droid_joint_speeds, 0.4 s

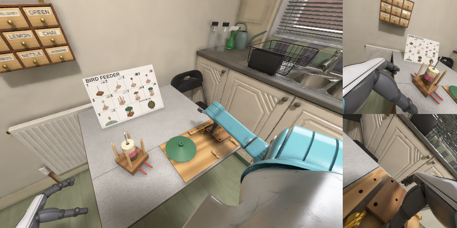R joints 0 40 19 90 2 -93 85, 325 -635 787, 0 -1 -100, -20 -98 1, 96, tips 15 -21 118, 21 113 121, 4 115 120. L joints 11 18 -22 117 40 -52 46, 454 32 895, 0 -82 -57, -100 0 0, 96, tips 15 12 123, 21 -106 124, 4 -106 125. Torso joints 304. Base. Head -45 41. Camera 130 -60 1369, 54 -54 -65, -70 -71 0

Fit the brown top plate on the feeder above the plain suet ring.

[0.01, -0.04, -0.05, -0.11, -0.04, 0.12, 0.04, 0.00, 0.000, 0.000, 0.000, 0.000, 0.000, 0.000, 0.000, 0.000, 0.000, 0.00, 0.00, 0.00, 0.00, 0.00, 0.00, 0.00, 0.00, 0.000, 0.000, 0.000, 0.000, 0.000, 0.000, 0.000, 0.000, 0.000, 0.000, 0.000, 0.000, 0.000, 0.00, 0.00]
